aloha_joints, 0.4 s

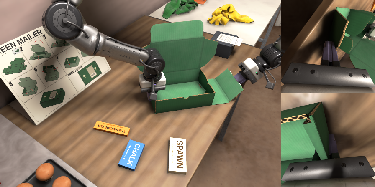R joints 37 35 -108 101 30 -61 -84, 239 -152 823, 0 -1 -100, -8 -100 1, 9. L joints 56 39 -142 86 42 23 -95, 267 204 840, -6 -75 -66, -5 -65 76, 0. Torso joints 586. Base. Camera 883 -360 1476, -71 18 -69, 26 97 -1
[0.983, 0.684, -2.474, 1.508, 0.732, 0.399, -1.666, 0.00, 0.646, 0.604, -1.889, 1.756, 0.517, -1.069, -1.475, 0.10, 0.586, 0.000, 0.000, 0.000]

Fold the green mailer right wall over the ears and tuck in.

[0.951, 0.709, -2.367, 1.577, 0.612, 0.305, -1.586, 0.21, 0.642, 0.596, -1.889, 1.740, 0.520, -1.055, -1.479, 0.00, 0.585, 0.000, 0.000, 0.000]
